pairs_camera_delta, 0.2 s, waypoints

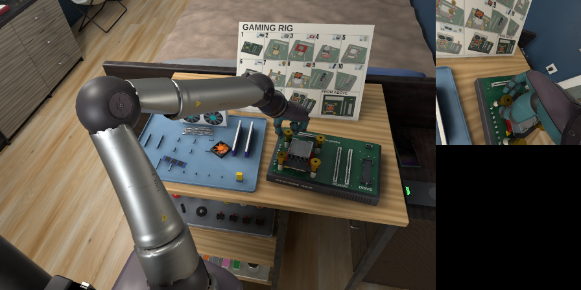R 202 -38 923, 8 68 73, 89 -38 26, 29, tips 15 25 125, 24 69 126, 6 69 125, -10 40 64, -21 39 58. Base. Camera 774, -8 -68 -73

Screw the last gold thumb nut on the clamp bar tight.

position x=+1 y=+0 z=-1 rotation rx=-1.6 ry=-15.2 rz=-15.9 grip=-1 thumb thumb_x=+0 thumb_y=+0 thumb_z=+0 index index_x=+0 index_y=+0 index_z=+0 middle middle_x=+0 middle_y=+0 middle_z=+0 ring ring_x=+0 ring_y=+0 ring_z=+1 little little_x=+0 little_y=+0 little_z=+1 | base forward=+0 left=+0 turn_left=+0.0
